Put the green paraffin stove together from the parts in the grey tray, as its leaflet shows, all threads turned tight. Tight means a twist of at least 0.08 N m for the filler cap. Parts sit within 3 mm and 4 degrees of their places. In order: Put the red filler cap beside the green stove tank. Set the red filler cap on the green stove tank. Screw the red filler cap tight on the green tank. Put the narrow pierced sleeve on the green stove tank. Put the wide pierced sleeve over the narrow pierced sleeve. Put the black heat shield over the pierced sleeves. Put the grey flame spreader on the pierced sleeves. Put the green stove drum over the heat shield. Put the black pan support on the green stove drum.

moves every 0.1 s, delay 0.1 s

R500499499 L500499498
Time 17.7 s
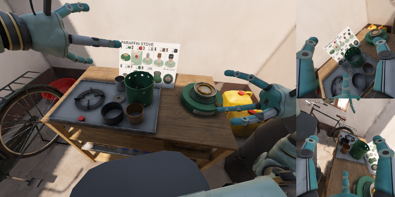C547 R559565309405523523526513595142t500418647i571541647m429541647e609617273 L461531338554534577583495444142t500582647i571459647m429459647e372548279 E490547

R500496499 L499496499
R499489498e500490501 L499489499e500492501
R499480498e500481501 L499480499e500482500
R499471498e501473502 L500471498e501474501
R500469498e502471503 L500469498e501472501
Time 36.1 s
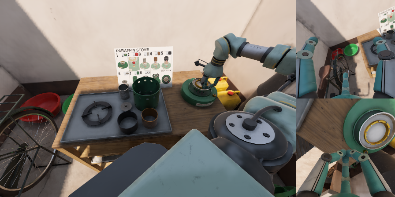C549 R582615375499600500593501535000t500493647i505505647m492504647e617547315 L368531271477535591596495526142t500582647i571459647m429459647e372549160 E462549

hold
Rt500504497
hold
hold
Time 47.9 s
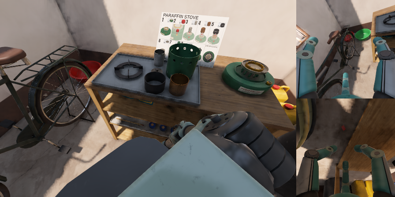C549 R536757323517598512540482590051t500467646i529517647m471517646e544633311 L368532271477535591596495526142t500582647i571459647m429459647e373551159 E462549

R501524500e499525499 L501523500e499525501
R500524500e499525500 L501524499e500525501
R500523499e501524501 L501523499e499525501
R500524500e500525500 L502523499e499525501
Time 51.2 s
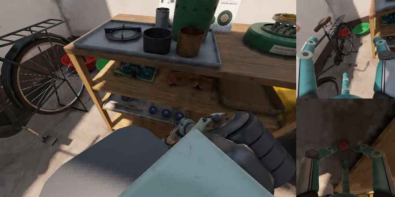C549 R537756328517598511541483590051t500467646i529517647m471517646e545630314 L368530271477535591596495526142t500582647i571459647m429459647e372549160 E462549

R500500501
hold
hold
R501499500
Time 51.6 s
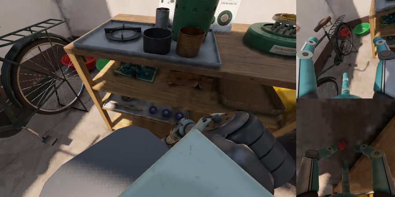C549 R537756328516598511541483590051t500467646i529517647m471517646e545630314 L368530271477535591596495526142t500582647i571459647m429459647e372549160 E462549

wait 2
R500501500e499502500 L501501500
R500508500e499509500 L501508500e500509501
R500517500e499518499 L501517500e500518500
R500524500e498525497 L502524500e500524500
R500525500e498526497 L502525500e500525500
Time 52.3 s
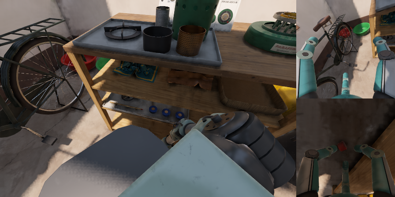C549 R537756328517598511541483590051t500467646i529517647m471517646e544631314 L368531271477535591596495526142t500582647i571459647m429459647e372549160 E462549

R499521499e501523501 L501520499e499524502
R500513499e502515504 L501512499e499517502
R500505500e502507504
hold
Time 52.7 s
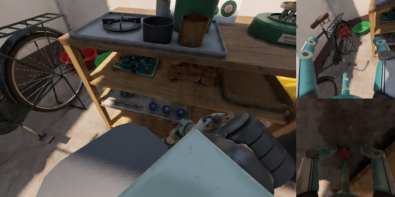C549 R537756328516598511540483590051t500467646i529517647m471517646e545630314 L368531271477535591596495526142t500582647i571459647m429459647e372549160 E462549

hold
hold
hold
Ri499500500
R501501500t500504500i496498500m504498500
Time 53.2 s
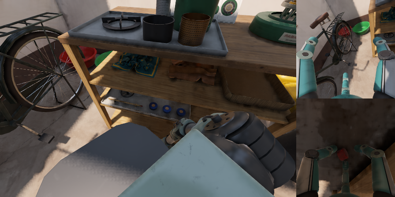C549 R537756328516598511541483590051t500467646i529517647m471517646e545630314 L368531271477534591596495526142t500582647i571459647m429459647e372549160 E462549

R501503500501499500500
R501503500t500504500i496497500
R501502500t500504500i496497500m503498500
Rt500504500i496498500m503498500
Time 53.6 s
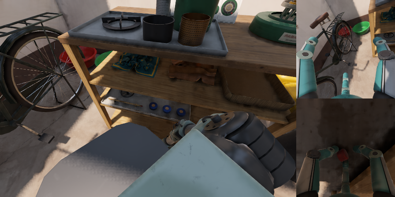C549 R538757328517598512540482590040t500472646i524513647m475514646e544631313 L368531271477535591596495526142t500582647i571459647m429459647e372549160 E462549

Rt500504500i495498500m503498500
Rt500504500i495498500m503498500
Rt500504500i496497500m504498500
Rt500499500i496497500m499501500
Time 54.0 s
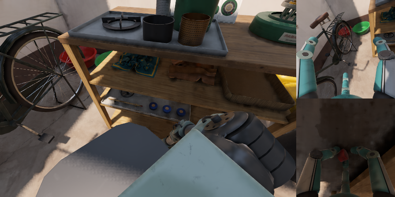C549 R538757328516598512540482590033t500476647i519511647m477513647e544631312 L368531271477535591596495526142t500582647i571459647m429459647e372549160 E462549

Ri496497500
Ri495498500m499500500
Ri495498500
Ri495497500
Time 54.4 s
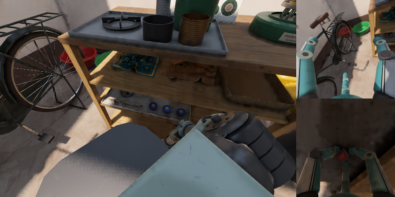C549 R538757328516598512540482590031t500474646i514508647m476514647e544631312 L368531271477535591596495526142t500582647i571459647m429459647e372549160 E462549

Ri495497500
Ri495497500
Ri495497500
Ri495497500
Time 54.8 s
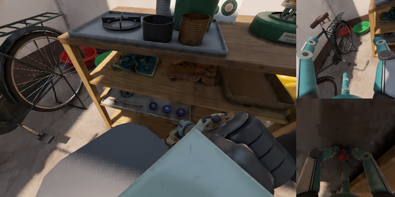C549 R538757328516598512540482590026t500474646i508505647m476514647e544631312 L368531271477535591596495526142t500582647i571459647m429459647e372549160 E462549

Ri495497499
Rt500506498i493496495m508495497
Rt500512496i488493491m515491494
Rt500509497i492495494m511493496
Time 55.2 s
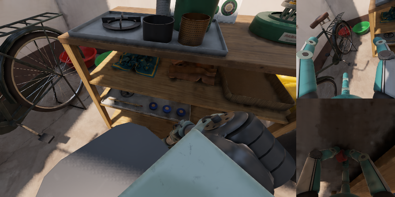C549 R538757328516598512540482590019t500476646i503502645m479513646e544631312 L368531271477535591596495526142t500582647i571459647m429459647e372549160 E462549

Rt500509496i492495494m511493495
Rt500510496i491495494m512492495
Rm512492494
Rm513491494
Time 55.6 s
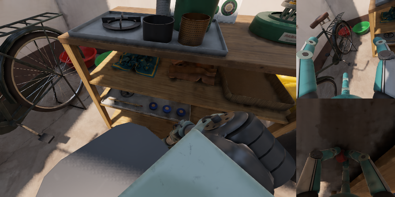C549 R538757328516598512540482590018t500477646i503502644m479513646e544631312 L368531271477535591596495526142t500582647i571459647m429459647e372549160 E462549

R499499500t500510496i490494494
Rt500511496
Ri490494493
Rm514490493
R500499500t500512495i489494492
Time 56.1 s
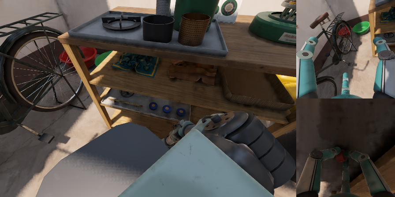C549 R537757328517598512540482590018t500477646i503502645m479513646e544631312 L368531271477535591596495526142t500582647i571459647m429459647e372549160 E462549

Rm515490493
Rm515489492
R500498500t500513495i489493492 L501498500
R500496500m516489492e500497500 L501496500e500497501
R500493500t500514494e499494500 L501492500e500494501
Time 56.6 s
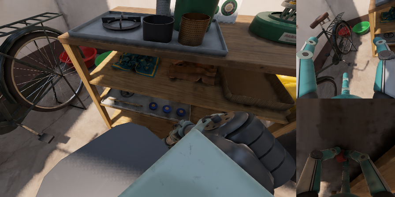C549 R537757328516598512540482590018t500477646i502501644m479513646e544631313 L368531271477535591596495526142t500582647i571459647m429459647e372549160 E462549

R500489500i488493491m516488491e499490499 L501488500e500489500
R500485500m517488491e499486499 L501484499e500486500
R500481500e499482499 L501481499e500482500
R501478499e499479499 L501477499e500479501
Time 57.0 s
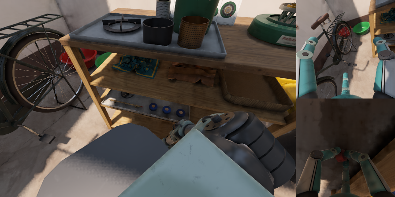C549 R537757328516598512540482590018t500477646i502501644m480513646e544630313 L368530271477534591596495526142t500582647i571459647m429459647e372548160 E462549

R500474499e501475501 L502474500e499477502
R500471500e504472505 L502471500e498475504
R500468500e506470508 L501469500e498475505
R500470500e504471506 L501470500e498475504
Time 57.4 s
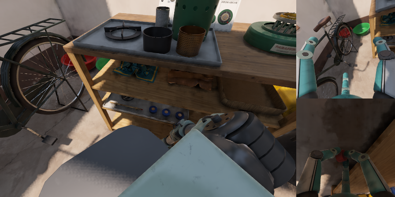C549 R537756328516598512540482590017t500477646i502501644m480513646e545629314 L368530271477534591596495526142t500582647i571459647m429459647e372548161 E462549

R501473500e501474502 L501472500e499475502
R500475500e499476499 L501474499e500476501
R500475500i489493492m516487491e499476499 L501475499e500476500
R500474500e500475500 L501474499e500476501
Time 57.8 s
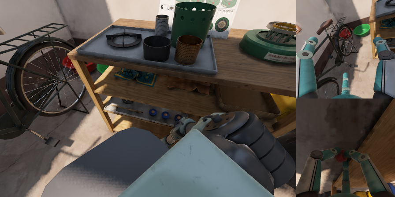C549 R537755328516598512540482590018t500477646i502501644m480513646e546629315 L368529271477535591596495526142t500582647i571459647m429459647e371548161 E462549

R500475500e499476499 L502475500e500476500
R500475500e499476500 L502474500e499476501
R500475499e499476499 L501475500e500476501
R500474499e500475500 L501473499e499476501
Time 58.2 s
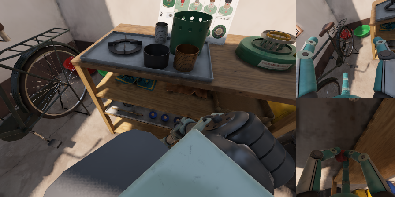C549 R537755328516598512540482590018t500477646i502501644m479512646e546629315 L368529271477534591596495526142t500582647i571459647m429459647e371548161 E462549

R501474500e499475499 L501474500e500476501
R501473500e500474500 L502473500e499475501
R500474500t500515493i490494493e499475499 L501474500e500475501
R500475500e499476499 L501474499e500475500
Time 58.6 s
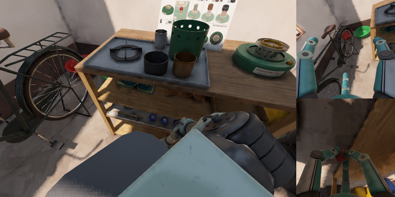C549 R537755328516598512540482590018t500477646i502501644m479512646e546629315 L368529271477534591596495526142t500582647i571459647m429459647e371548161 E462549

R500476499e498477499 L501475499e500476500
R501476499e499477499 L502475499e500477501
R500475500e499476499 L502475500e499477501
R500474500e500475500 L502474500e499476502
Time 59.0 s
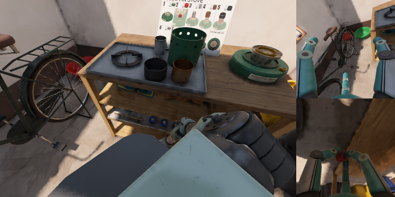C549 R537755328516598512540482590017t500477646i502502644m479512646e546630315 L368529271477535591596495526142t500582647i571459647m429459647e372549161 E462549

R500474500e499475500 L501474500e499475501
R501475500e499476499 L501474500e500476500
R501474500e499475500 L501474499e499476501
R500473499e500474501 L501473499e499475502
